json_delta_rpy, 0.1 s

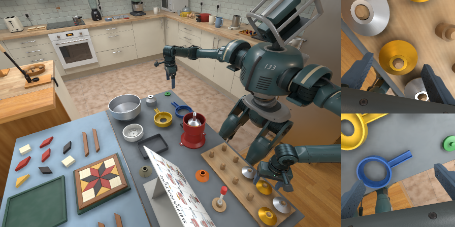R 400 -402 212, 1 0 -100, -20 -98 0, 110. L 344 355 56, 1 -1 -100, 71 -71 1, 77. Base. Camera 863 500 779, -35 -69 -64, -88 48 -4

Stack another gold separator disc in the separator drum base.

{"left": {"position": {"x": 0.1, "y": -0.1, "z": -4.9}}}
